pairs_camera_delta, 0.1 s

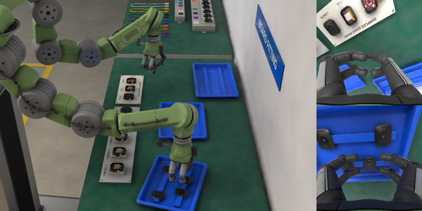R 80 241 1545, 1 83 56, 32 -53 79, 42, tips 18 -29 131, 18 29 130, -18 29 131, -18 -30 131. L -20 -156 2012, 0 83 55, 51 -48 71, 0, tips 0 0 147, 18 -11 108, -18 -11 108, -18 12 108. Base. Camera 1883, 0 -83 -55

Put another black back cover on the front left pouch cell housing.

R: position x=+0 y=+10 z=+7 rotation rx=+0.0 ry=+0.0 rz=-0.1 grip=-1 thumb thumb_x=+0 thumb_y=+0 thumb_z=+0 index index_x=+0 index_y=+0 index_z=+0 middle middle_x=+0 middle_y=+0 middle_z=+0 ring ring_x=+0 ring_y=+0 ring_z=+0 | L: position x=+0 y=+0 z=+0 index index_x=+0 index_y=+0 index_z=+0 middle middle_x=+0 middle_y=+0 middle_z=+0 ring ring_x=+0 ring_y=+0 ring_z=+0 | base forward=+0 left=+0 turn_left=+0.0
